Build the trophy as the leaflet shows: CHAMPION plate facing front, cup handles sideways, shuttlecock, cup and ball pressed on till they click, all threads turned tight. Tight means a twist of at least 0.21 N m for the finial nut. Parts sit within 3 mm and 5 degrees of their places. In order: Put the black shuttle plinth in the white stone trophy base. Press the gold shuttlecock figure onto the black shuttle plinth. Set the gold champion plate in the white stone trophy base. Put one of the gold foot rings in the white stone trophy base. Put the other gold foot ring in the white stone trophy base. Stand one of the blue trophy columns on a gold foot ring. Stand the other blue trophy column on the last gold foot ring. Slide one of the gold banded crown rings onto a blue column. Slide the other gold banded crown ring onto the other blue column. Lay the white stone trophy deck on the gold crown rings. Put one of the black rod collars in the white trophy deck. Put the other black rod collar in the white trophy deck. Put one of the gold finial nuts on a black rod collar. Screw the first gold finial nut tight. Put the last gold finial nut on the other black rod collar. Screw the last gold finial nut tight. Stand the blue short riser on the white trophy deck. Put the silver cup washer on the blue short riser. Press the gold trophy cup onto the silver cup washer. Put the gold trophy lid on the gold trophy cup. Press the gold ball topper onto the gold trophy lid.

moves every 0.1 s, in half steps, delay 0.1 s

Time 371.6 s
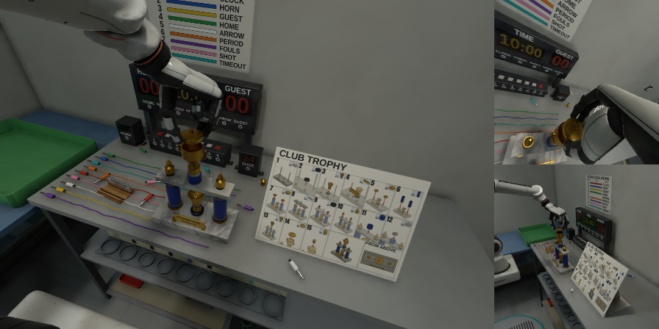C538 R474577375499600500572501569049t521528677i534598678m509599678r486561579l469560572e441495248

R500508500497500499500
R500516500
R500518500
R500516500
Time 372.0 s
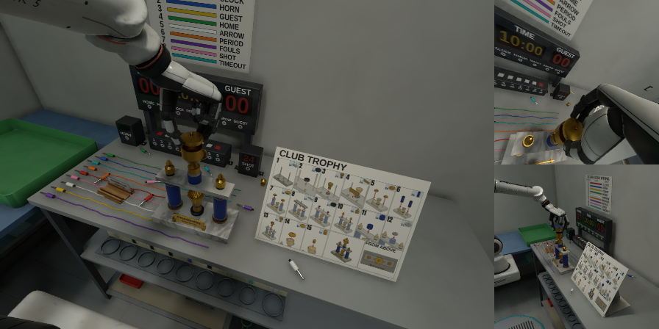C538 R474579375499600498572502569049t521528677i534598678m509599678r486561579l469560572e441495249

R500514500t502517497
R501514497
R501514497
R502512499
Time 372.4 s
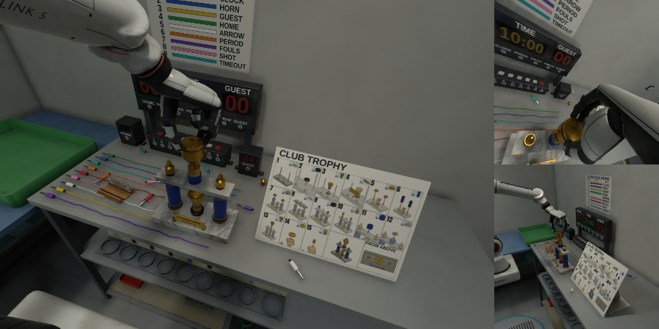C538 R474583375499600498572502569049t522528677i534598678m509599678r486561579l469560572e441495250

R500508500
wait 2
R501502497t501513498i499494499m499494498
Rt500504500i500498500m500498500
R501500497t500499500i500501500m500501500
